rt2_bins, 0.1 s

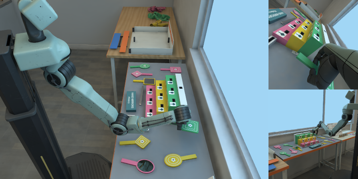R 654 -229 88, 12 -1 -99, 62 78 7, 7, tips 22 37 128, 24 72 131, 8 53 76, -13 51 67. Base. Camera 108 -868 994, 29 72 -63, 93 -38 -1

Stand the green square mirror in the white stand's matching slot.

0 129 128 142 121 115 127 255 128 128 128 128 128 128 128 128 128 128 128 128 128 128 128
